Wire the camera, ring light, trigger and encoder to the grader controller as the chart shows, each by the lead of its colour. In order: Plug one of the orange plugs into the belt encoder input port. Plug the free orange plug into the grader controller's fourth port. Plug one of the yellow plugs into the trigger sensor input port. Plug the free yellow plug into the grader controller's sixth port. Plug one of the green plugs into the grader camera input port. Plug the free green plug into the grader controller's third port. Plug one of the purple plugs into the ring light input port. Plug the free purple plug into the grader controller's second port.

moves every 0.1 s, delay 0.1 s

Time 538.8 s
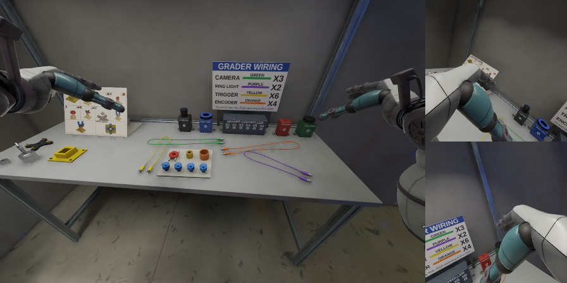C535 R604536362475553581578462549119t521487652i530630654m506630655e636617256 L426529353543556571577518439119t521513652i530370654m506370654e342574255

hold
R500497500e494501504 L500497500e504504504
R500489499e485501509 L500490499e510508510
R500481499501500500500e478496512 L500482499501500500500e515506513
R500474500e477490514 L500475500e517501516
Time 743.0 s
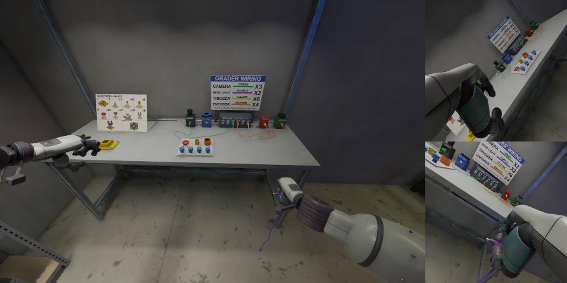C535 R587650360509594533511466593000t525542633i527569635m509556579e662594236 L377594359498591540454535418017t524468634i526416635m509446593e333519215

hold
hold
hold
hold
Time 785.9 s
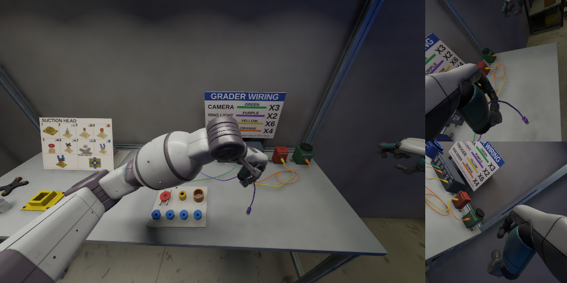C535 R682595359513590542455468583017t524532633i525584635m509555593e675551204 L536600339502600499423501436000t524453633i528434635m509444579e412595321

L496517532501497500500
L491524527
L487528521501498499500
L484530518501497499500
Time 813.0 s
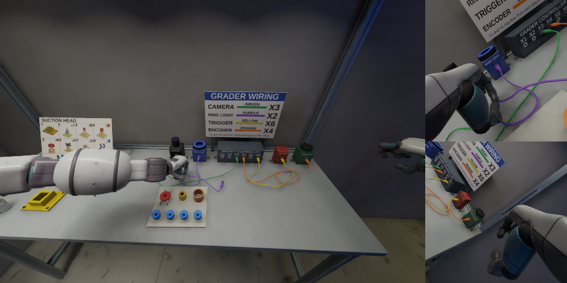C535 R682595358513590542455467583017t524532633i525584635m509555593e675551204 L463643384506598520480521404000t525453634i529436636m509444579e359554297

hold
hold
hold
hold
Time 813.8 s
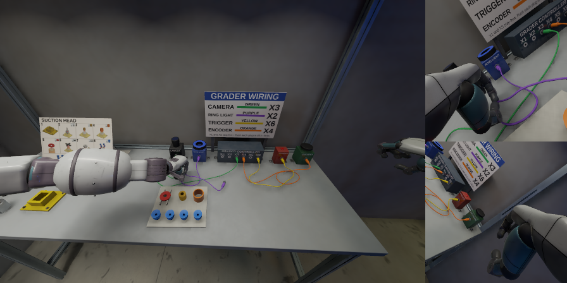C535 R682595358513590542455467583017t524532633i525584635m509555593e675551204 L463643384506598520480521404000t525453634i529436636m509444579e359554297

hold
hold
hold
hold
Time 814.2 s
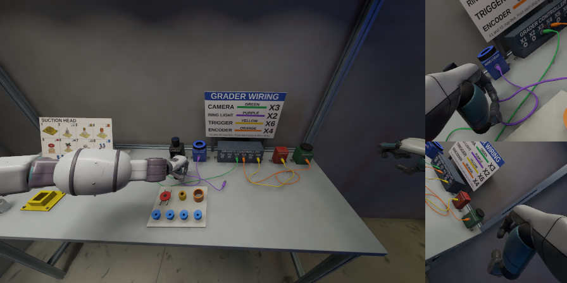C535 R682595358513590542455467583017t524532633i525584635m509555593e675551204 L463643384506598520480521404000t525453634i529436636m509444579e359554297

hold
hold
hold
hold
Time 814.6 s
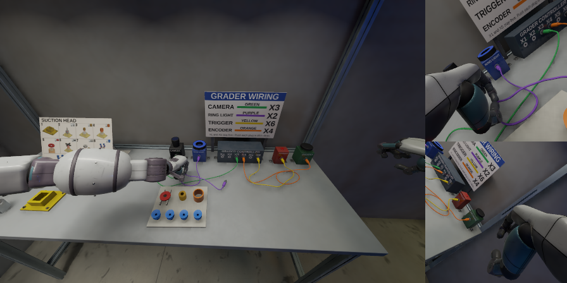C535 R682595358513590542455467583017t524532633i525584635m509555593e675551204 L463643384506598520480521404000t525453634i529436636m509444579e359554297

hold
hold
hold
hold
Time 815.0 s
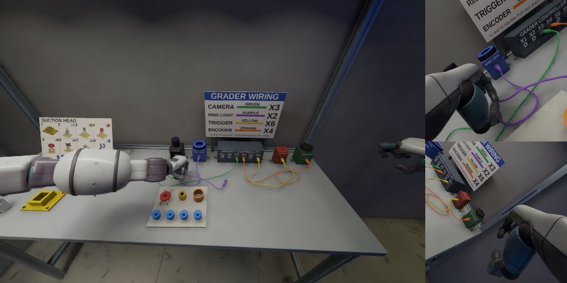C535 R682595358513590542455467583017t524532633i525584635m509555593e675551204 L463643384506598520480521404000t525453634i529436636m509444579e359554297

hold
hold
hold
hold
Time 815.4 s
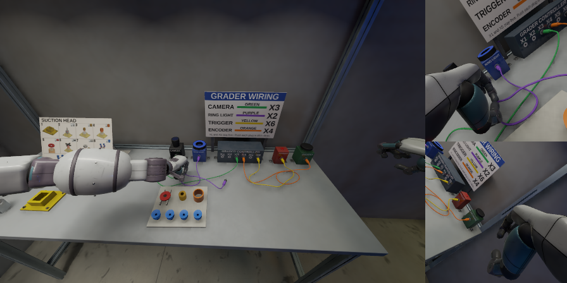C535 R682595358513590542455467583017t524532633i525584635m509555593e675551204 L463643384506598520480521404000t525453634i529436636m509444579e359554297

hold
hold
hold
hold
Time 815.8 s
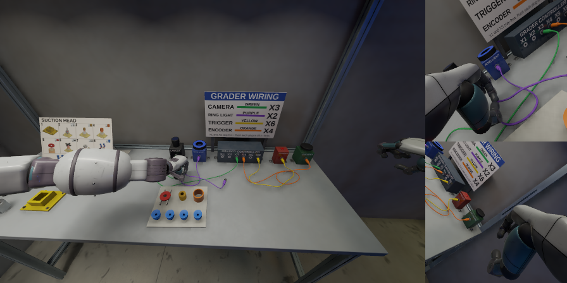C535 R682595358513590542455467583017t524532633i525584635m509555593e675551204 L463643384506598520480521404000t525453634i529436636m509444579e359554297

hold
hold
hold
hold
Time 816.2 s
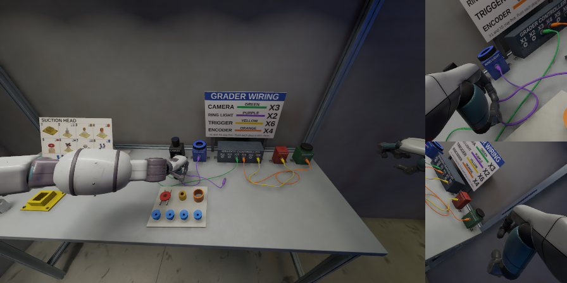C535 R682595358513590542455467583017t524532633i525584635m509555593e675551204 L463643384506598520480521404000t525453634i529436636m509444579e359554297

hold
hold
hold
hold
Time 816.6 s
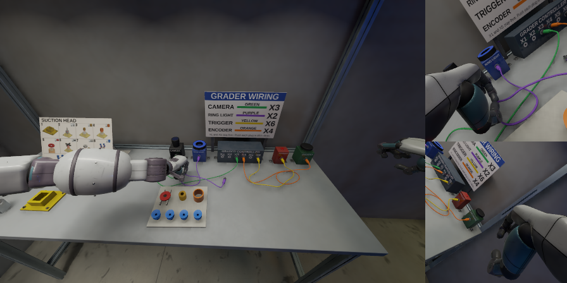C535 R682595358513590542455467583017t524532633i525584635m509555593e675551204 L463643384506598520480521404000t525453634i529436636m509444579e359554297

hold
hold
hold
hold
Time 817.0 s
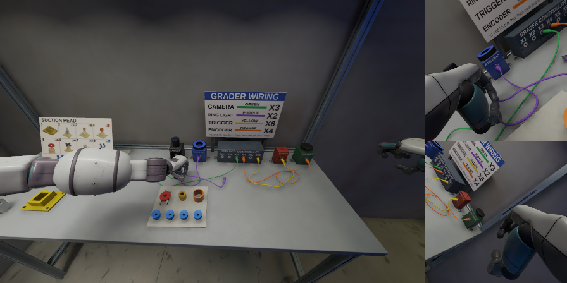C535 R682595358513590542455467583017t524532633i525584635m509555593e675551204 L463643384506598520480521404000t525453634i529436636m509444579e359554297

hold
hold
hold
hold
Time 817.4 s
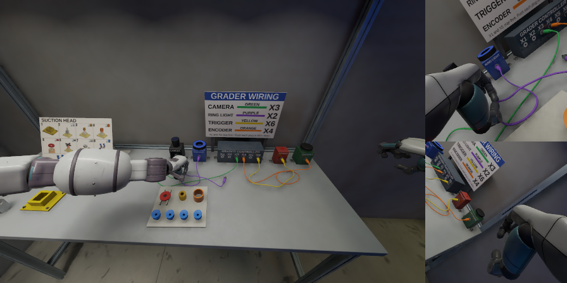C535 R682595358513590542455467583017t524532633i525584635m509555593e675551204 L463643384506598520480521404000t525453634i529436636m509444579e359554297

hold
hold
hold
hold
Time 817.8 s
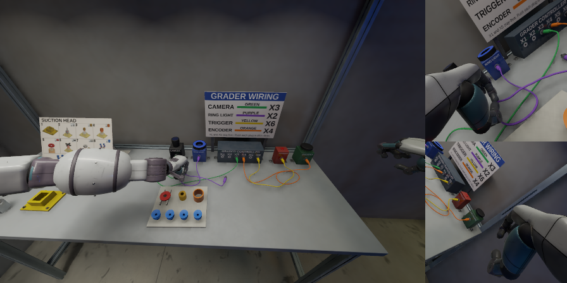C535 R682595358513590542455467583017t524532633i525584635m509555593e675551204 L463643384506598520480521404000t525453634i529436636m509444579e359554297

hold
hold
hold
hold
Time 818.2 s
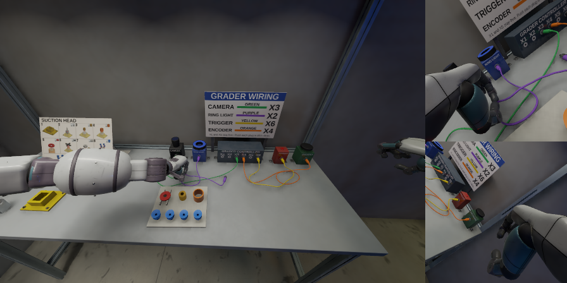C535 R682595358513590542455467583017t524532633i525584635m509555593e675551204 L463643384506598520480521404000t525453634i529436636m509444579e359554297

hold
hold
hold
hold
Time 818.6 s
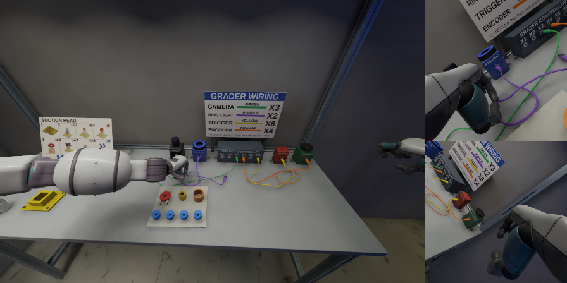C535 R682595358513590542455467583017t524532633i525584635m509555593e675551204 L463643384506598520480521404000t525453634i529436636m509444579e359554297

hold
hold
hold
hold
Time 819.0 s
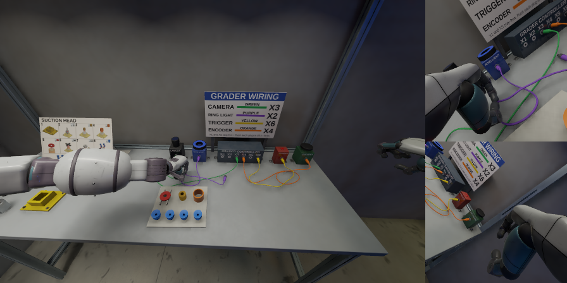C535 R682595358513590542455467583017t524532633i525584635m509555593e675551204 L463643384506598520480521404000t525453634i529436636m509444579e359554297

hold
hold
hold
hold
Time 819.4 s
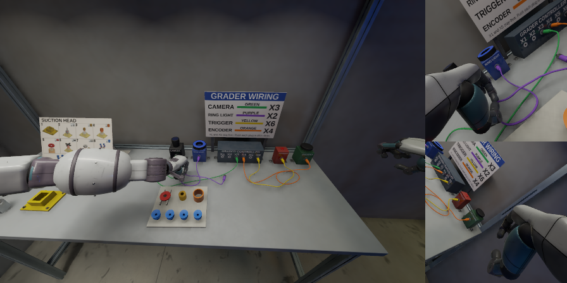C535 R682595358513590542455467583017t524532633i525584635m509555593e675551204 L463643384506598520480521404000t525453634i529436636m509444579e359554297

hold
hold
hold
hold
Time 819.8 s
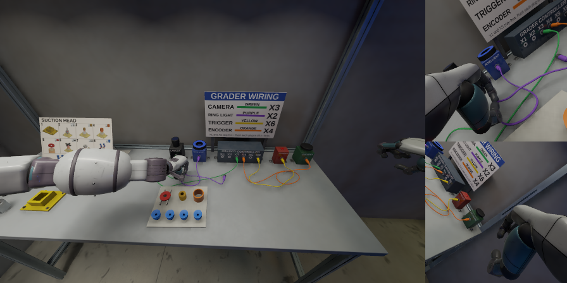C535 R682595358513590542455467583017t524532633i525584635m509555593e675551204 L463643384506598520480521404000t525453634i529436636m509444579e359554297

hold
hold
hold
hold
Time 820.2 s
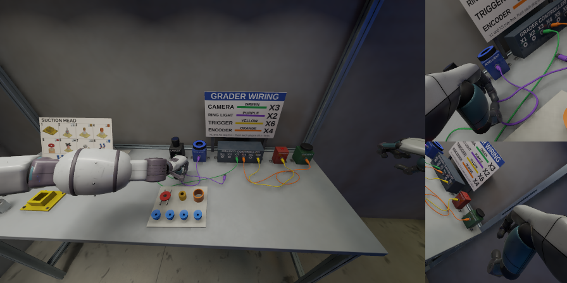C535 R682595358513590542455467583017t524532633i525584635m509555593e675551204 L463643384506598520480521404000t525453634i529436636m509444579e359554297

hold
hold
hold
hold
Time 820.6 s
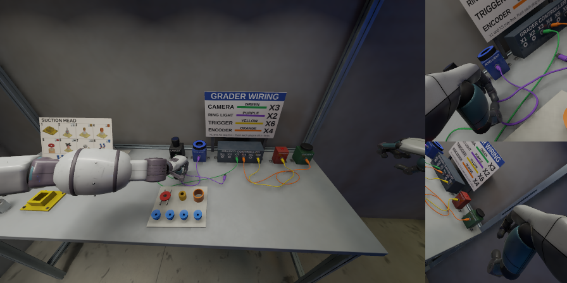C535 R682595358513590542455467583017t524532633i525584635m509555593e675551204 L463643384506598520480521404000t525453634i529436636m509444579e359554297

hold
hold
hold
hold
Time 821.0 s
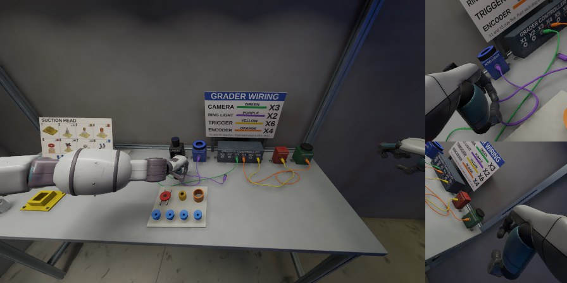C535 R682595358513590542455467583017t524532633i525584635m509555593e675551204 L463643384506598520480521404000t525453634i529436636m509444579e359554297

hold
hold
hold
hold
